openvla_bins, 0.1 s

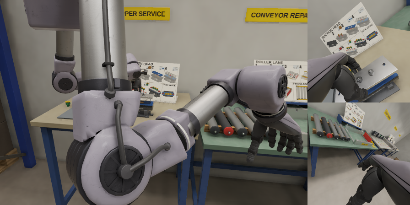R 293 129 489, -2 94 34, 87 -15 48, 96, tips 15 -12 123, 26 105 124, 5 106 125, -16 106 122, -40 102 103. L -98 -49 1088, -2 95 32, -11 32 -94, 50, tips 15 -12 124, 23 -76 125, 5 -77 125, -12 -42 56, -28 -40 51. Base. Camera 444, 2 -94 -33

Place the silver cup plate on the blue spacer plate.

128 128 128 128 128 128 255 128 128 128 128 128 128 128 128 128 128 128 128 128 128 128 128 128 128 128 129 129 93 128 128 128 128 128 128 128 128 128 128 128 128 128 128 128 128 128 128
